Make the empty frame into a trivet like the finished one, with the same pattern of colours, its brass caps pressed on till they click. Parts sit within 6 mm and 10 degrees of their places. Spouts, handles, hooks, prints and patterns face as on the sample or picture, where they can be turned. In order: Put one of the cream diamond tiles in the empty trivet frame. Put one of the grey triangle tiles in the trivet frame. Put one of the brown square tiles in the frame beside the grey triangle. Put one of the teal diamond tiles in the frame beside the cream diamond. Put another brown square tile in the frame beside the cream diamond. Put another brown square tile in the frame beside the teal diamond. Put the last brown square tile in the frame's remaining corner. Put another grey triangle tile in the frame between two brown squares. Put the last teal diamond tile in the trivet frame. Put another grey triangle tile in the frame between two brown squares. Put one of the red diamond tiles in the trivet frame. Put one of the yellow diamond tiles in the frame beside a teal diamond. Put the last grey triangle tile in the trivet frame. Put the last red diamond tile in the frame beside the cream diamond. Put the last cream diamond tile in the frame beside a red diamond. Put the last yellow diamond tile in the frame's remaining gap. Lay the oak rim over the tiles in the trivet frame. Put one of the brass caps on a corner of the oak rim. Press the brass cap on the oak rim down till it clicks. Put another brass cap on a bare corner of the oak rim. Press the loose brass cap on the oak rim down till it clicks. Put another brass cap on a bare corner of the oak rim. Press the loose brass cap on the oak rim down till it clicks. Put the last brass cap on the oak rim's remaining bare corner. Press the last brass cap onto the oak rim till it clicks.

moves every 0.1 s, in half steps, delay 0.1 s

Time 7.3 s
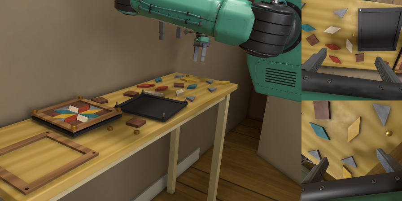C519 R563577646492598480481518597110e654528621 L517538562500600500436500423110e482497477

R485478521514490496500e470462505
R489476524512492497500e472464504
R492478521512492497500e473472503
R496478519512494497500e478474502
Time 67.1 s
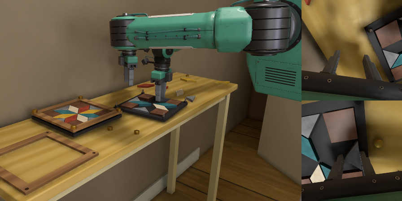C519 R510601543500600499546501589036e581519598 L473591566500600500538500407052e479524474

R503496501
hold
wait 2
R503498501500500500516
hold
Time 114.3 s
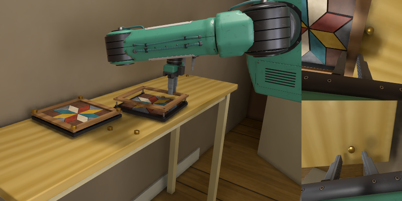C519 R553596670500600499414500550045e631519621 L522595547500600500547500588024e476535466

R501496497
hold
hold
R500498496 L500498496
R499496494 L499498494
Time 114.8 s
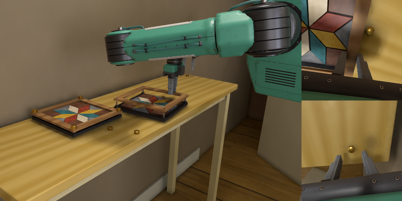C519 R553596670500600499414500550045e630519621 L522595547500600500547500588024e476535466

R499496494
hold
hold
hold
R501518494500500500488 L501502497
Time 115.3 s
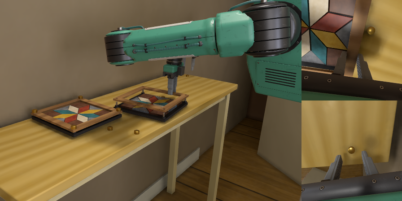C519 R553596670500600499414500550045e630519621 L522595546500600500547500588024e476535466

R501538494 L501504497
R501540497 L499506498
R501530497e481514496 L499504498
R501518497501500502500 L501504497
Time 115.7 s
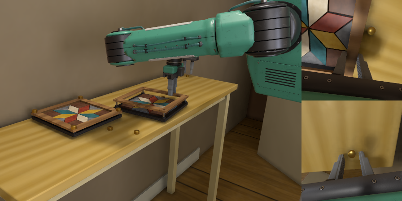C519 R553603669500600499414500550033e629522620 L521596547500600500547500588024e476535466

R501510497 L502504496
L501504497
hold
hold
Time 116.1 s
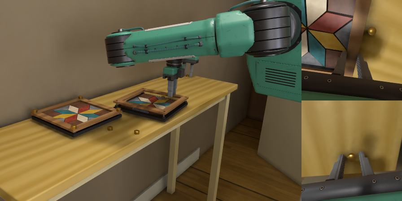C519 R553606669499600499414500550033e629523620 L522597547500600500547500588024e477536466

hold
hold
hold
R502496496
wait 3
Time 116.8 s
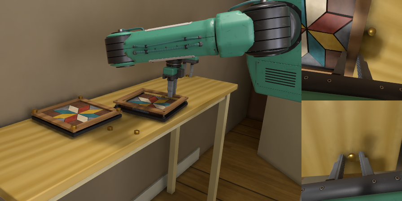C519 R553606669499600499414500551033e629523620 L521597547500600500547500588024e477536466

L501502497
L501508497
L501512497
L499510498
hold
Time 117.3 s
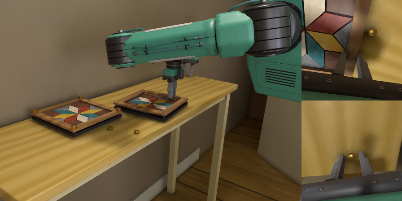C519 R553606669499600499414500551033e629523620 L521599547500600500547500588024e477537466

hold
R501496497500500500467 L500500496502500499510
L500500496502500499509
hold
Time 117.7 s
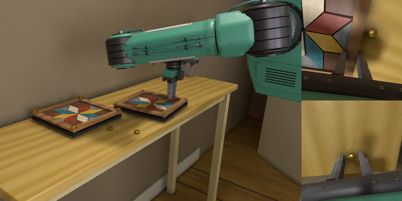C519 R553606669499600499414500550021e629523620 L521600547500600501547499588026e477537465

hold
R501494497 L501496497
R502480496 L501482497
R500464493 L500466496
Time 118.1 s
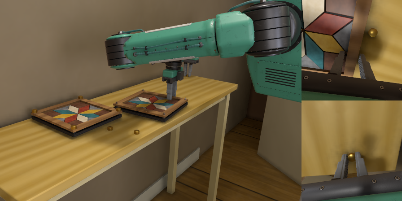C519 R553606669499600499414500550017e629523620 L521599547500600501547499588033e477537465

R492452479 L496460486
R479450463 L490464473
R467450443 L483478458500502500500
R459456427e487474499 L478492446e492496476
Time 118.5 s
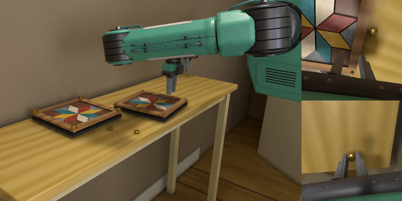C519 R550596665499600499414499551017e631519621 L520592543500600501548499588033e475534463

R449472411500498500500e479480497 L473498434e478492438
R444488403e469492496 L471498426
R441496398e460498492 L468498423
R441500398499498498500e453500489 L468500423500502500500
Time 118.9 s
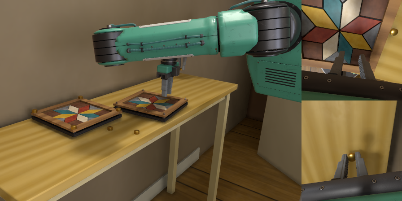C519 R539592646499600499413500550017e629514620 L514592530500600501548499588033e470532450

R442498400e450502489 L469498425
R442498400e448498485 L469498425
R442498400e447500483 L469498425
R442498400e441500481 L469500425
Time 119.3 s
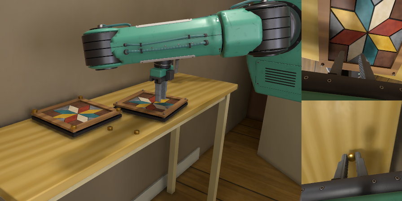C519 R527592625500600499413500549017e620513618 L507592514500600501549499587033e467530432

R442500400500498500500e439502477 L471498426498502501500
R442498400e436500474 L471498426
R442498400e434504470 L471500426
R442496400498498501500e429506466 L471498426
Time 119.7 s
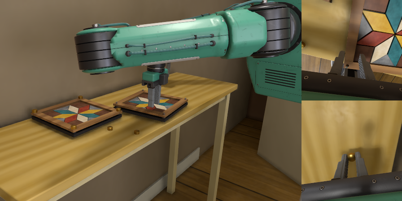C519 R515592603500600499412500548017e607513614 L501592498499600501550500587033e468529414

R443498401e430508464 L471498426500502500500
R443500401e431506458 L472500425
R443496401501498502500e425504452 L471498426
R444492403e428502449 L472498428
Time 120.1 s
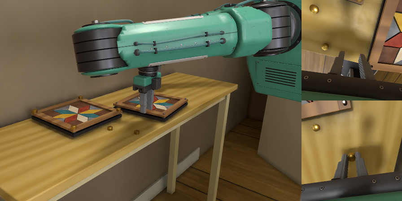C519 R502592582500600498412501547017e593513606 L494592483500600501551499586033e471525395

R449488414 L473498434
R458490425 L479500444
R471492445 L486510459497502499500
R482494464 L491520475
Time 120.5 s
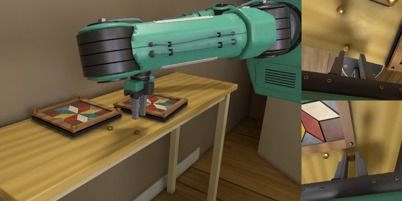C519 R492590564500600499412500547017e580514597 L489592469500600501551499586033e478523379

R492496484 L497514488
R499498494 L500504496
hold
hold
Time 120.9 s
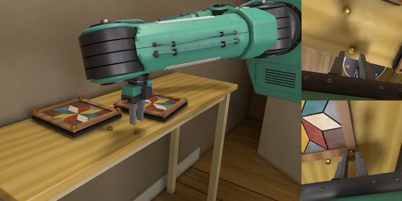C519 R490590561500600499412500547017e577514593 L487595467500600500551500586033e480523376

hold
hold
R504498502 L504498502
R505498504 L507496503
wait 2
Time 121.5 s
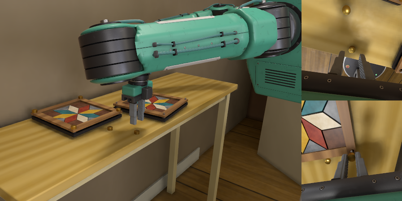C519 R490590561500600499412500547017e577514594 L488595467500600500551500586033e480524376

R503498501 L503498501
hold
R503504501 L503508501
R503516501 L503528501503500501500
R503526501 L503542501
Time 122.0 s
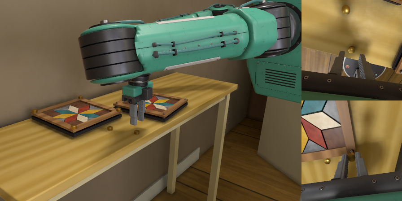C519 R490591561500600498412500547017e577515594 L488598467500600500551500586033e480524377

R503524501e497512495 L502538499
R504518500e494506494 L503528501
R504510500 L503516501
R504508500 L504510500
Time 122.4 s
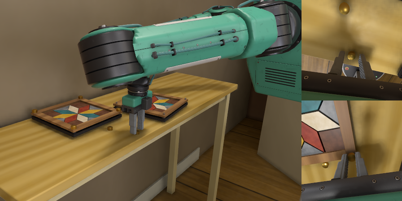C519 R490596561500600498412500547017e576516593 L488604467500600501551499586033e479526377

R503504501 L502502499
R503504501500498500500
R503502501
R503502501
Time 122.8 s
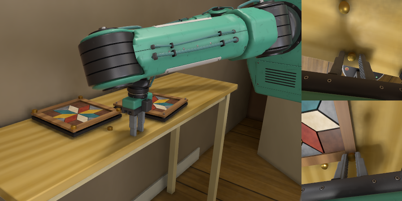C519 R490597561500600498411501546017e576517593 L488605467500600501551499586033e479526377

hold
hold
R502498499500500500510
R502498499500500500508
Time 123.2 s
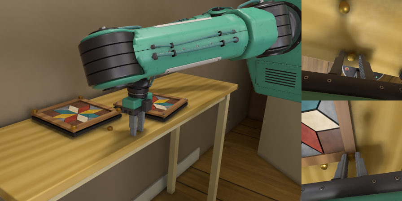C519 R490598561500600498411500546018e576518593 L488605467500600501551499586033e479526377

hold
R504488500
R504476500
R503476501
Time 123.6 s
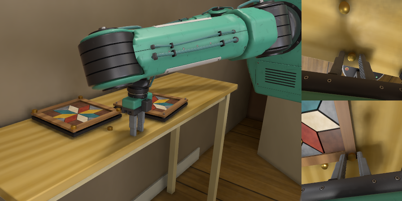C519 R490596561500600498411501546025e576517593 L488605467500600501551499586033e479526377

hold
hold
hold
R503498501500500500475
hold
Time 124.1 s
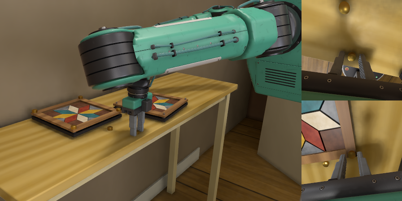C519 R490594561500600498411501546025e576516593 L488605467500600501551499586033e479526377

hold
hold
hold
R504504500
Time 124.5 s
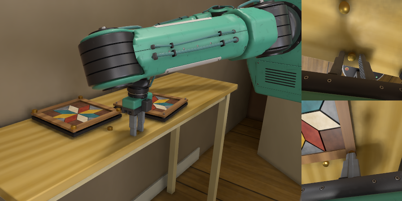C519 R490594561500600499411501546000e576516593 L488605467500600501551499586033e479526377

R503510501
R503516501
R502516499
R504524500
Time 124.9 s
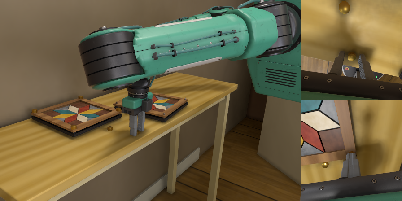C519 R490595561500600499411500546000e576517593 L488605467500600501551499586033e479526377

R503534501
R503538501
R503540501
hold
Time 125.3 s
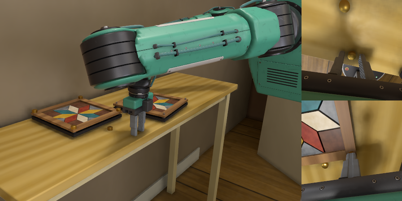C519 R490596561499600499411500546000e576518593 L488605467500600501551499586033e479526378

hold
R503526501
R503510501e503498501
R503504501
hold
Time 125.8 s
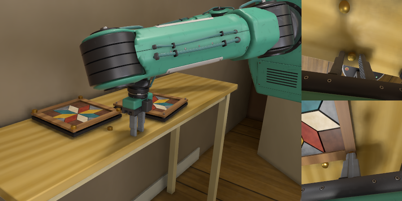C519 R490596561500600499411501546000e576517593 L488605467500600501551499586033e479527378

hold
R503504501501500502532 L503496501500500500467
L503498501
hold
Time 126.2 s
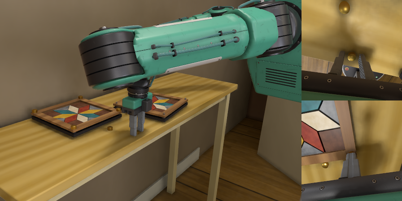C519 R490596561500600499411501546003e576517593 L488605467500600501551499586023e479526378

hold
R503490498 L503494501
R503474498 L503478501
R506468499 L508462505
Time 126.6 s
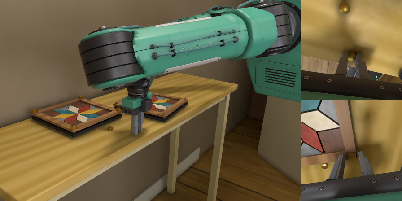C519 R490596561500600499411501546032e576517593 L488605467500600501551499586017e479526377

R516480499 L517452515
R531494497 L530452529498498501500
R545500496498502501500 L543454546
R554500497498504501500 L556466559500498500500e467506575
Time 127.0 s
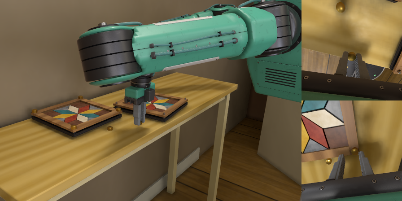C519 R493592561500600499411500546032e578514595 L490596470500600501551499586017e478525380

R563500496500504500500e535488530 L563482571500496500500e462510594
R567500494500504500500 L566492572e466516604
R561498492500504500500 L562494565500498500500e473516597
R551504494499504498500 L552492553500498500500
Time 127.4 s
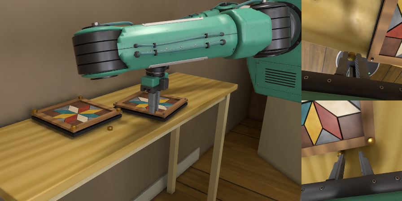C519 R505592560499600499413500548032e587512602 L503591484499600500549500587017e471527398

R537514496 L538490538
R526522496 L525490525500498500500
hold
R504502500
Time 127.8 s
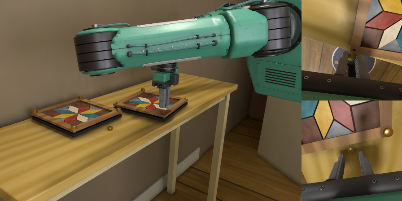C519 R513595559500600498413500550032e591513605 L511590493499600500548500588017e468529411

hold
hold
R503520501501502502500 L504512500
R502542499 L504524500
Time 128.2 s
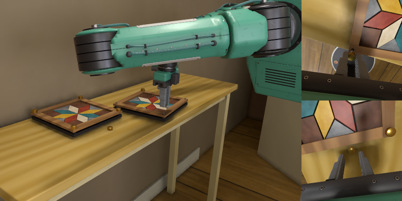C519 R514595559500600498413501550032e591513605 L511590493499600500547500588017e468529412

R502544499 L504526500
R502530499 L503520501502500499500
R503520501 L503514501
R503512501 L502508499500500500500
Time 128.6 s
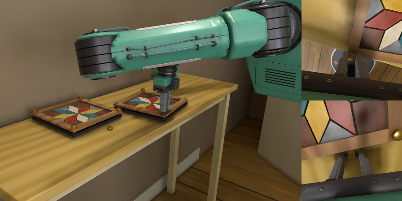C519 R513603559499600499414500551032e591518605 L511595493500600501548500588017e468532412

R503506501 L502504499
L503504501
L503504501
L503504501
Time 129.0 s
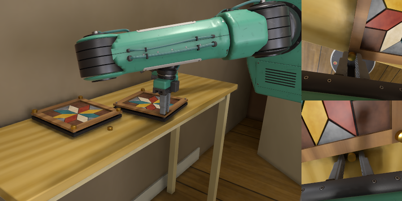C519 R513605559499600499414500551032e590519605 L511596493500600501548500588017e469532412

hold
hold
L502500499500500500510
L502498499500500500508
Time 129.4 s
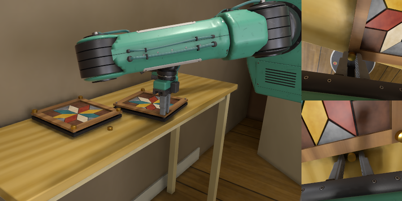C519 R513605559499600499414500551032e590519605 L511597493500600501548499588024e469533412

hold
L503498501
L503496501
L503486501
L502476499
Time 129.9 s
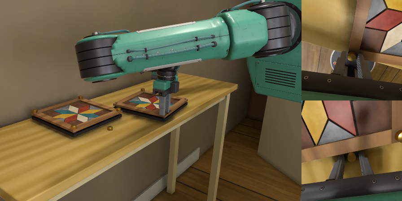C519 R513605559499600499414500551032e590519605 L511597493500600501548499588025e469533412

L502480499
hold
hold
hold
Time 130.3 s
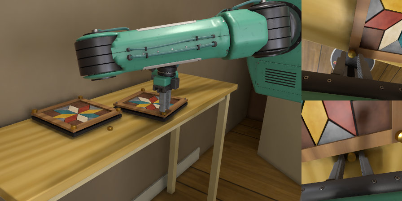C519 R513605559499600499414500551032e590519605 L511594493500600501548499588025e468531411

L503498501500500500475
hold
hold
hold
L502502499
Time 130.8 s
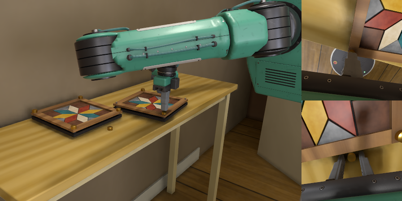C519 R513605559499600499414500551032e590519605 L511594493500600501548499588000e468531411

L502508499
L502512499
L503516501
L503522501
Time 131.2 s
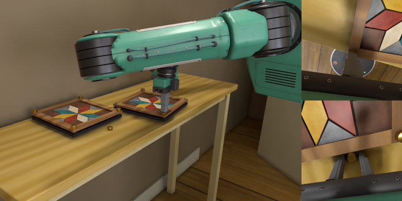C519 R513605559499600499414500551032e590519605 L511595493500600501548499588000e469532411

L503530501
L503534501
L503538501
L503540501e500510504
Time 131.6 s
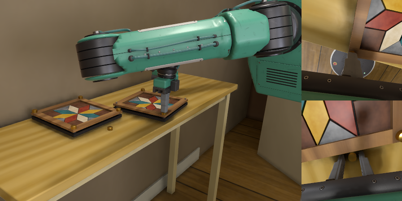C519 R514605559499600499414500551032e590519605 L511595493499600501548499588000e469532411

Le500510504
L503530501
L503514501
L503504501
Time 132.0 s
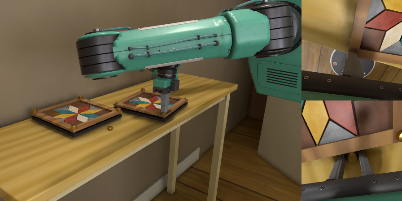C519 R514605559499600499414500551032e590520605 L511595493499600501548500588000e468531412

hold
hold
hold
hold
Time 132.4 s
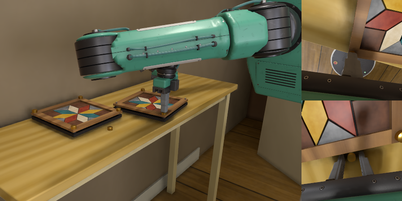C519 R513605559499600499414500551032e590519605 L511595493500600500548500588000e468531412

R503500501500500500468 L503504501500500500532
hold
hold
hold
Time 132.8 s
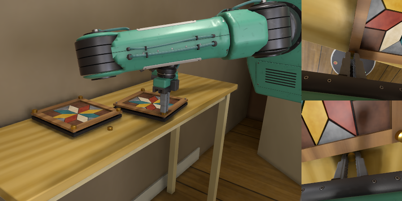C519 R513605559499600499414500551017e590519605 L511595493500600500548500588020e468531412

R502498499
hold
R502490499e496490498 L503490501
R502474499 L503474501
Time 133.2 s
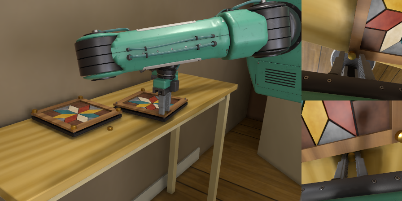C519 R513605559499600499414500551017e590519605 L511596493500600500548500588032e468532412

R507460496 L493470497
R516452488 L479484489
R524452478500498500500 L457496480500502500500
R534454467 L436500469
